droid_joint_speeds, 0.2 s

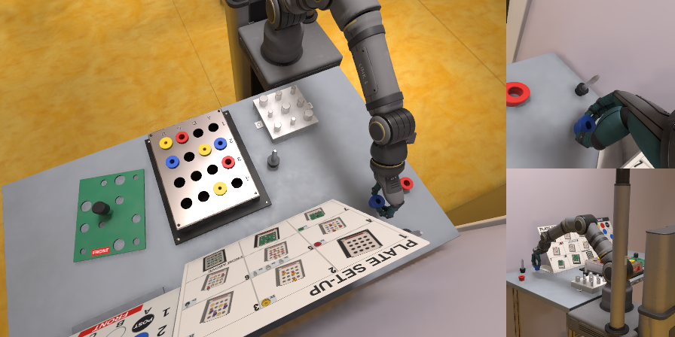R joints 1 40 -3 75 -2 28 5, 658 -22 45, 0 0 -100, 99 -11 1, 27, tips 12 20 104, 18 59 105, 3 60 105. Torso joints 493. Base. Camera 684 -367 660, -35 14 -93, 39 92 -1

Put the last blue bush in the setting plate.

[-0.08, -0.76, -0.26, 1.02, -0.10, -0.21, 0.24, 0.85, 0.000, 0.000, 0.000, 0.000, 0.000, 0.000, 0.000, 0.000, 0.000, 0.000, 0.000, 0.000, 0.00]
